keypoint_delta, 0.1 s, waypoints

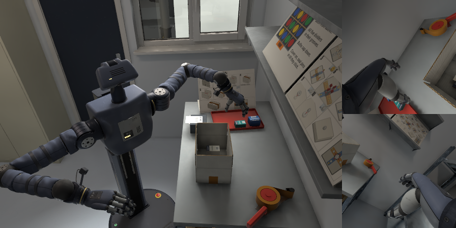R -245 809 558, 50 87 -6, 86 -50 -11, 88, tips 15 -5 124, 21 99 125, 4 99 125, -13 99 122, -28 99 105. L 304 833 1170, 2 100 9, -88 -3 48, 87, tips 15 5 125, 24 -97 126, 6 -98 125, -10 -40 66, -21 -40 59. Base. Camera 1095, -4 57 82, 100 8 0

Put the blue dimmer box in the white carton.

R500499500497503501504499500t501500500i500500500m500500500r500500500l500500500 L563528559495500479505497530t500500500i500500500m500500500r500499500l500500500 B500500500
